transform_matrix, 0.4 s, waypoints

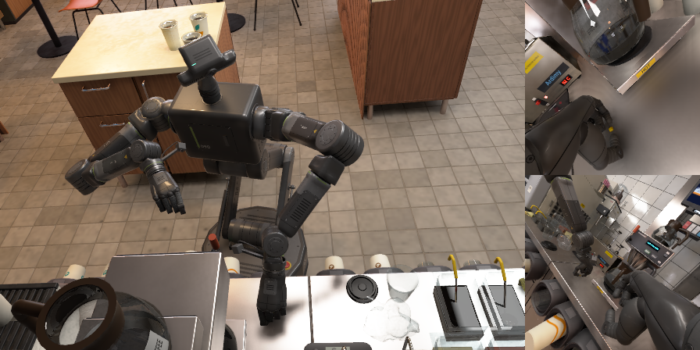R 414 13 168, 35 36 -87, 61 61 50, 12, tips 17 28 107, 18 66 108, 6 43 75, -10 40 66, -21 39 59. L 576 304 -4, 0 0 -100, -100 -7 0, 11, tips 17 -29 106, 17 -65 108, 6 -43 74, -10 -40 66, -22 -39 60. Camera 1057 552 1071, -65 -27 -71, -27 96 -12
right matrix: -0.706 0.614 0.353 0.414 0.708 0.610 0.355 0.013 0.003 0.501 -0.866 0.168; gripper: 0.012; thumb: 0.017 0.028 0.107; index: 0.018 0.066 0.108; middle: 0.006 0.043 0.075; ring: -0.010 0.040 0.066; little: -0.021 0.039 0.059
left matrix: 0.069 -0.998 0.000 0.576 -0.998 -0.069 -0.002 0.304 0.002 0.000 -1.000 -0.004; gripper: 0.011; thumb: 0.017 -0.029 0.106; index: 0.017 -0.065 0.108; middle: 0.006 -0.043 0.074; ring: -0.010 -0.040 0.066; little: -0.022 -0.039 0.060

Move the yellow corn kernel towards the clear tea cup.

right index: 0.017 0.066 0.107; ring: -0.010 0.040 0.065
left matrix: 0.069 -0.998 -0.001 0.576 -0.998 -0.069 -0.002 0.304 0.002 0.001 -1.000 -0.007; gripper: 0.003; thumb: 0.017 -0.034 0.106; index: 0.018 -0.058 0.108; little: -0.021 -0.039 0.060
